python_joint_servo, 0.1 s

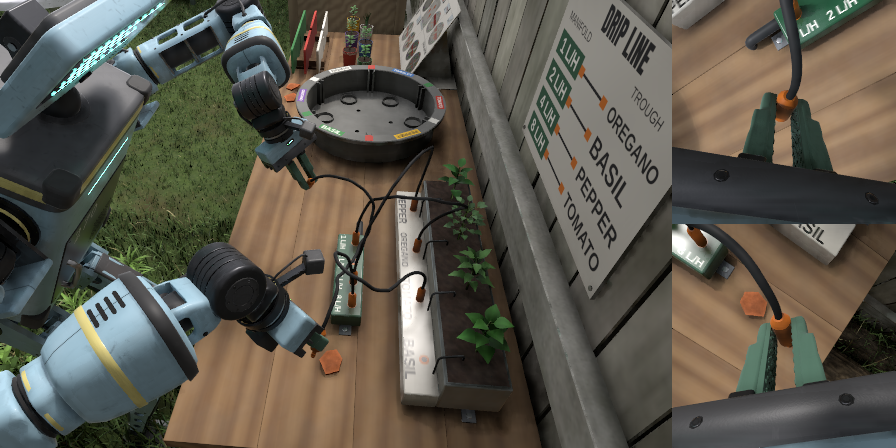R joints 143 59 -103 107 -89 66 1, 580 -282 181, 45 20 -87, 69 -69 20, 14. L joints 144 30 -102 112 -96 78 38, 526 96 169, 42 -2 -91, -64 -72 -28, 14. Torso joints 360. Base. Camera 626 -629 771, -4 71 -71, 100 7 2
right.servo_j([2.495, 1.038, -1.798, 1.864, -1.559, 1.152, 0.016])
right.gripper.move(0.014)
left.servo_j([2.507, 0.531, -1.772, 1.960, -1.671, 1.362, 0.671])
left.gripper.move(0.014)
torso.move(0.360)
base.move(0.000, 0.000, 0.000)

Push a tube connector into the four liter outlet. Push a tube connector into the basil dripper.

right.servo_j([2.409, 1.011, -1.770, 1.754, -1.626, 0.911, 0.132])
right.gripper.move(0.000)
left.servo_j([2.457, 0.485, -1.757, 1.929, -1.866, 1.258, 0.945])
left.gripper.move(0.000)
